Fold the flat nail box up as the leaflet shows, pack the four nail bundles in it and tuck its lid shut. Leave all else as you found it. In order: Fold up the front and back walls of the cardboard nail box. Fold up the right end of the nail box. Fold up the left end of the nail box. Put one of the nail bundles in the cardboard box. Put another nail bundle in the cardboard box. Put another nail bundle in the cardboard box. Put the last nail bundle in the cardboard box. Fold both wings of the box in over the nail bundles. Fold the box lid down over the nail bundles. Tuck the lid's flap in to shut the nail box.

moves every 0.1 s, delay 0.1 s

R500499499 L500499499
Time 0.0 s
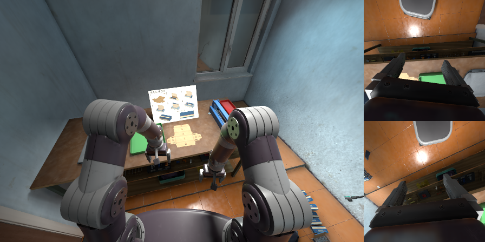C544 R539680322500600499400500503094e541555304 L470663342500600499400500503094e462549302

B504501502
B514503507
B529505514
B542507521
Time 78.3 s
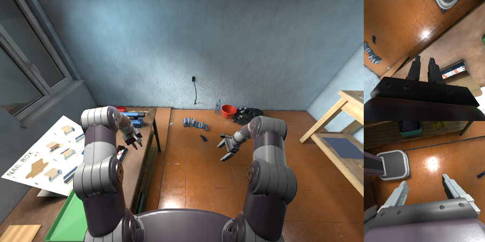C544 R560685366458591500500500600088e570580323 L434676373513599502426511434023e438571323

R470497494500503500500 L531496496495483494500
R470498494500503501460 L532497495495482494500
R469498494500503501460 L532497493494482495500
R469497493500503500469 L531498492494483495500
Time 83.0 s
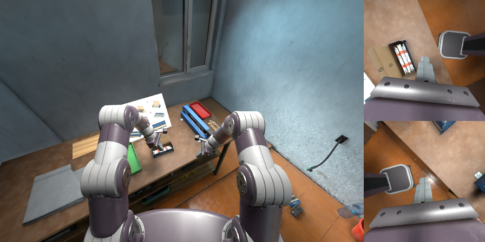C544 R526684360458591504511500599000e549572317 L469674367534594496489500401000e451568323

B536466577
B534468572
B532469567
B529471564
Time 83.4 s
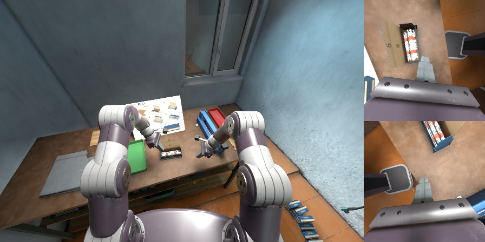C544 R525684360458591504511500599000e549572317 L469674367534594496489500401000e451568322

B527474559
B524477552
B521479545
B518481540
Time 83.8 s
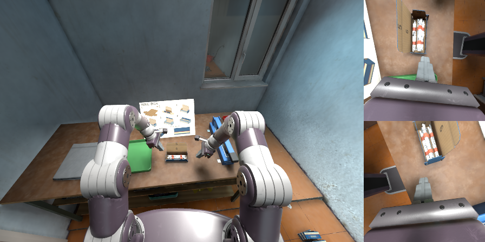C544 R526684360458591504511500599000e549572319 L469674366534594496489500401000e451568322

B515485533
B512488527
B508491520
B505494512
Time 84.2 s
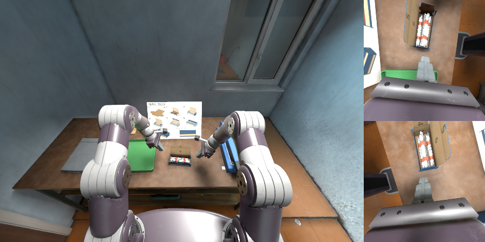C544 R525684360458591504511500599000e549572319 L469674366534594496489500401000e451568322

hold
hold
hold
hold
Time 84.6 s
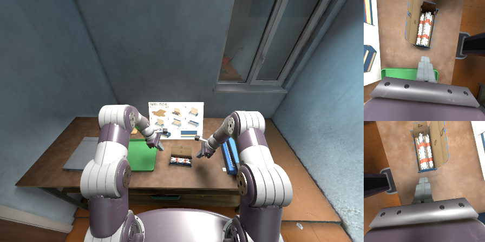C544 R526683360458591505511500599000e549572320 L469674367534594496488500401000e451568323

hold
hold
R499513501 L504521500500500498500
R497526503 L508543501500500495500
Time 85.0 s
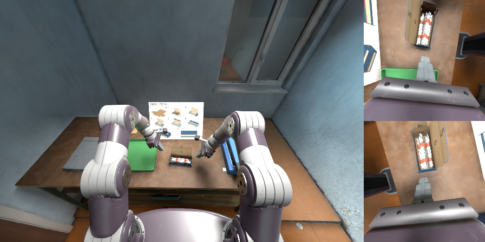C544 R526684360458591505511500599000e549572320 L469675367534594496488500401000e451568323

R496534505 L510555502499500494500
R494531505 L510552502500500494500
R488519503 L515533499
R482506501 L520511496
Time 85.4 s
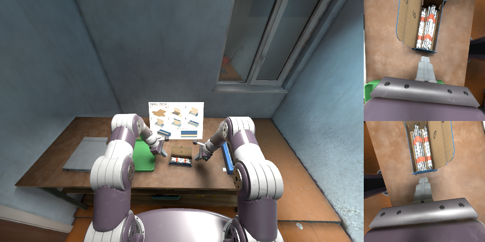C544 R523698362458591504511501599000e548584325 L475697367542591494488499401000e452586331

R479499500 L522500495
R477499500 L523499495
R478501502 L522501497
R480505502 L520504498
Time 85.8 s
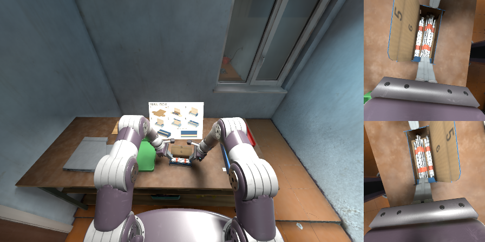C544 R513698363458591504511500599000e541585326 L484697367542591495488500401000e458586332

R487510501 L513510498
R494514500 L506514498
R499510499 L502511499
R500502499 L500502499
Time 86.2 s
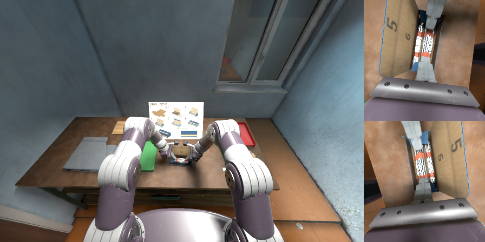C544 R510702364458591504511500599000e539588327 L487702366542591495488500401000e460589332

R501492499 L500493499
R502484499 L498484499
R511475500500500501500 L491476500499500501500
R522470502500500502500 L481473501497500503500
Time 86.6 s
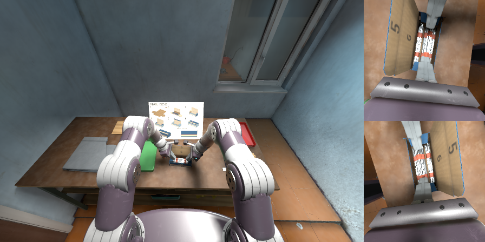C544 R512697363458591505511500599000e540584326 L486697366542591495489500401000e459586331

R534470507501500503500 L470477503494500506500
R538476510501500504500 L464485504492500508500
R527486507500500503500 L473492503494500506500
hold
